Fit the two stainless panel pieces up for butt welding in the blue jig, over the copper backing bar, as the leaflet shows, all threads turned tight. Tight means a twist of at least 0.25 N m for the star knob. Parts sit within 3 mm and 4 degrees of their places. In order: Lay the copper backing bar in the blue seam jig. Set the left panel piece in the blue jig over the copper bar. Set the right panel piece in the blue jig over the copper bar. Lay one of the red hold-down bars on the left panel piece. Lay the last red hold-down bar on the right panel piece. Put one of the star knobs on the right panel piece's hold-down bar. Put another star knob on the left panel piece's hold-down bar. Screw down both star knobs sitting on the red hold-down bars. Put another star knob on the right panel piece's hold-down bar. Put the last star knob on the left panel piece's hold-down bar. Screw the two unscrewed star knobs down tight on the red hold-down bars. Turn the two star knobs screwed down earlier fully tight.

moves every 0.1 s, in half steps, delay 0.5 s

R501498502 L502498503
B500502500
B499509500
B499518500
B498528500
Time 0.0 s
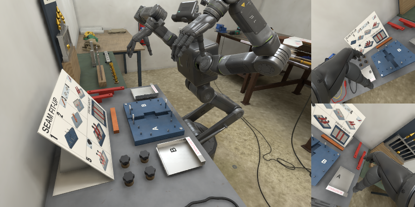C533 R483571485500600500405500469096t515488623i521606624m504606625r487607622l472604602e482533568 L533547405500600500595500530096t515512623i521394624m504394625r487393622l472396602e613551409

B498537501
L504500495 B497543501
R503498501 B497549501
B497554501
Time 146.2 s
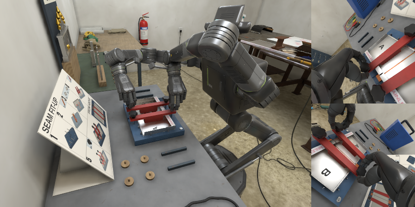C533 R472611424501600499550499413034t515521624i524570625m506569626r490540566l479539560e493580509 L524612420500600500482500598032t515477624i524430625m506429625r490460566l479461559e550529384

Rt502517496m500490497r500500497 Lr500500497l500500498
Rt502515496i499492498m499491497
Rt501513497i499493498m499493498r500500497l500500498 Lt500486497i499508499m500505499r500500497l500499498
R503498501500506500500t501509498i499495499m500495499l500500498 L503498498500504500500t500487497i499507499r499499498l500499498
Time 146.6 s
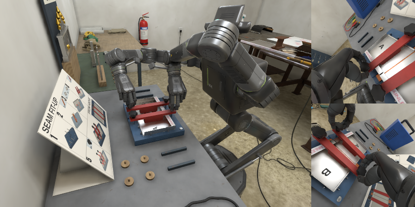C533 R472612424500600500550499413030t515524624i524568625m506569625r490540563l479539557e493580509 L524612420500600500483500599030t516476624i524431625m506430625r490460562l479461556e550530384

R500498500500540500500t501507499i499496499m500496499r500501497l500500498 L502498499500540500500t500488497m500504499
R500498500500580500500t501507499i499497500l500501498 L502498499500580500500t499490498i499506498m500503499r500499499l500499499
R501498502500596500500i499496499r499501499l500501499e511464569 L502498499501596502500t499491498i499505498r500499499l500499499e523490459
R501500502500598500500t500508499i499495499m500495499r499501499 L502498499501596502500i499505499m500502499
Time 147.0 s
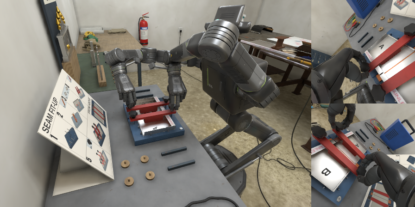C533 R472612424500600500550500413030t515524624i524568625m506568625r491540560l479540554e493580509 L524612420500600500483500599030t515476624i524431625m506431625r491460559l479461554e550530384

R500500500500592500500t500509498m500494498l500501499 L502498499500592500500t500490498m500503499r500499499l500499499
R502500499500592500500i499494499r500502499 L502498499500592500500t500488498i499506499m500504499r500499499
R502498499500592500500e509440492 L502498499500590500500e531516420
R503498501500594500500t501508499 L503498498500592500500r499499499
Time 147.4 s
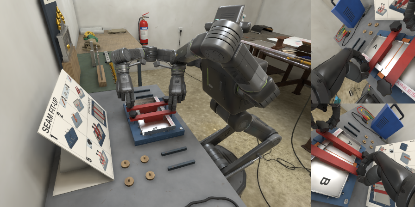C533 R472612424500600500506500400031t515523624i524569625m506569625r491541557l479541551e495577520 L523612420500600500529500596031t515477624i524431625m506430625r490459557l478459552e553528379

R501498502500596500500t501509499 L504498499500594500500t500489498
R501500502500600500500t501508499e501460432 L503498501500598500500e550552394
R503500501500602500500t500509498 L502500499502600499500t499492498i499506499m500503499e558554405
R503498501500598500500t500507498i499496499m500496499 L502498499502596499500e557548422
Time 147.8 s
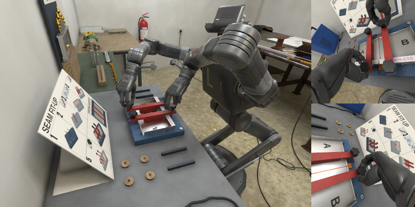C533 R472612424500600500443500418031t515523624i524569625m506569625r490542556l478542551e497566523 L523612420500600500582500557031t515477624i524431626m506430625r490458556l478458551e559530364

R503498501500590500500t500508498 L503498501501588502500t499493498
R503498501502584499500t500505499i499497499m500497499l500500501 L503500501501582502500
R503498501502578499500t501507499i499496499m500496499r500500501 L501498502502578499500t499492499m500504499
R504498502500576500500t501508499e511502429 L501498502501578497500t499490498i499507498m500505498e498562471
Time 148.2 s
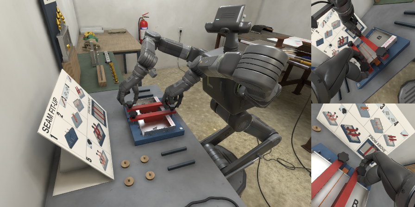C533 R472612424500600499403500475031t516523624i524569625m506569625r490543556l478542551e498557511 L524612420501600499599499490031t515476624i524430626m506430625r490457556l478458551e569539344

R504500502500574500500t501509498i499495499m500495499e519490433 L501498502502576499500t499489498i499508498e478586474
R504500502500578500500t501505499i499497499m500497499r500500499e525482429 L501498502502578499500t500493499i500504499m500503499e465606482
R501500502500590500500t500501500i500499500m500499500e531488420 L502498499500590500500t500499500i500501500m500501500e446616502
R503498501500590500500t500499500i500501500m500501500 L503498501500590500500t501501500i500499500m500499500
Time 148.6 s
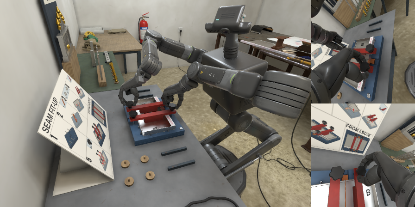C533 R472612424500600500407500537032t515522624i524569625m506569625r490543556l478542551e499556494 L524612420499600499575500434031t515476624i524430626m506430625r490457556l478458551e575549334

R503498501500558500500t500498500i500501500m500502500 L501500502500560500500t500502500i500499500m500499500
R502498503499510498500t500497500i500502500m500502500 L502498503500514500500t500503500i500498500m500498500
R502498503498458501500t500497500i500502500m500502500 L502498503498460501500t500503500i500498500m500497500
R502496503498420501500t500495500i500506500m500506500r500499502l500499501e500454548 L503498501498420501500t500506500i500493500m500494500r500502502l500501502
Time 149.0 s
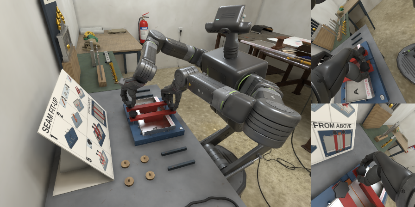C533 R472612424500600500443500582032t515522624i524569625m506569625r490542556l478542551e504553479 L524612420500600500526500403032t515476624i524430626m506429625r490457556l478458551e569569331

R502498503500408500500r500498506l501498505 L502498503500408500500i500495500m500496500r500501503l501502503
R501496504500408500500t500498500l500499504 L502496503500410500500t500503500r500502507l501502506
R499502503500412500500 L501498504500412500500l500501503
R498498501500414500500r500500502l501499503 L498498504500412500500l500500502
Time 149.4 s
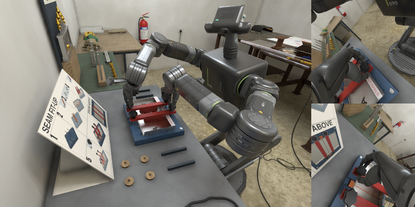C533 R472612424500600500454500589037t515520624i524572625m506572626r490542556l478542551e505554477 L524612420500600500513500401037t515479625i524427626m506427625r490457556l478458551e566573332

R501496502500414500500r500500502 L499498503500412500500r500500502l500500502e476450530
R502496503500410500500r500500502l501499503 L501498502500408500500r500500502
R502498503499404498500r500500502 L502496503500402500500e444442568
R501498502499400498500r500500502 L501496504500398500500r500500502l501500502
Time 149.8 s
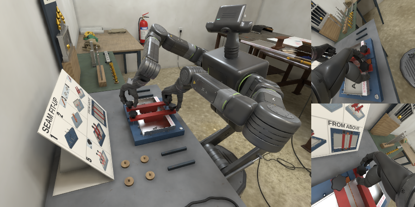C533 R472612424500600500409500542046t515516624i524577625m506578626r490540562l478540556e503547491 L524612419500600499570499429046t515484624i524423626m506423625r490460562l478460556e572564330

R501498504498400501500l500500501e494536578 L501498504498398501500e434442593
R501500502498402501500 L501500502498400501500
R501498502497408499500 L503498501500406500500l500501501
R500498500499414498500 L503498501499412498500e466464584
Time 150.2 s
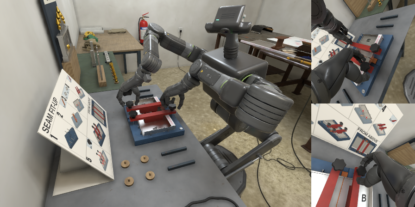C533 R472612424500600501403500476046t515517624i524577625m506578626r490540564l479539559e500550509 L524612419501600500599499488046t515484624i524423626m506423625r490460564l478460558e564553339

R500498500500414500500 L503498501499412498500e481454584
R502496499500410500500e478588488 L503498501500410500500e487458580
R500496500500408500500t500502500i499498500m500497500e477604465 L503498501500410500500t500497500i500504500m501502501e499456575
R501502502500402500500t500505500i499495500m500495500 L502500499499404498500t500495500i500506500m501504501e503456574
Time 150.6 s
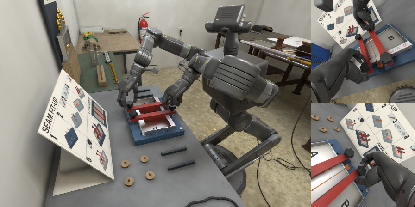C533 R472612424500600500441500419046t515517624i524577625m506578626r490540566l479539560e499558522 L524612420500600500583500556046t515484624i524423626m506423625r490460566l479461559e552544358

R503500501500398500500m500495500 L502498499500400500500t500495500i500506500m500505500e505466566
R505498497498426501500t500504500i500495500m500495500 L503498501501428502500t500495500i500506500m500506500
Rt500504500i500495500m500495500 Lt500496500m500505500
R502498499501530502500 L503498498502530499500t500499499i500503499m500501499
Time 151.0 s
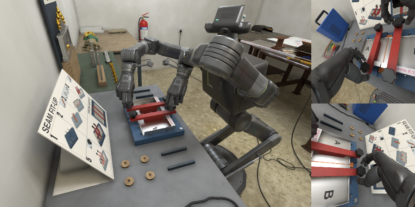C533 R472612425500600500501500400045t515517624i524577625m506577626r490540566l479539560e495575520 L524612420500600500532500595045t515483625i524423626m506423625r490460566l478461560e549534375

R501498502503578501500i500499499m500498499 L504498499500578500500t501493498i499504498m500503498r500500499l501499499
R503496501501598502500t501513497i499494498m500494497r500500498l500500498e511470569 L504496499500598500500t501487497i499507498m500505498r500500497l501499497
R503496501498596501500t503521494i499489497m499489496r500500497l501500497 L503496501500598500500t500483496i499508498m500507498
R502496499498592501500e512452533 L502496499500594500500t499480495i499511498m499509497r500500497l501500497
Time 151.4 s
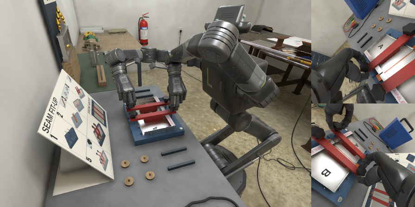C533 R472612424501600499549499413034t515521624i523571625m506570626r490540566l479539560e493579510 L523612420500600500483500599033t515478625i524430626m506429626r490460566l478461560e550530384

R502496499500592500500i499489498m499489497r500500497l501501497 L502498499500592500500t499482495r500500497l501500498
R503496498500592500500t502511498i499492499m500492498r500500497e510440493 L503498498500592500500l501500498
R503496498500594500500t502510498i499493499m500493498l500500498 L503496498501594502500t499484496i499509498m500508498r500500497l500500498
R502496499500598500500t502510498r500500497l500500498 L503496498501596502500t499485497m500507498l500500498
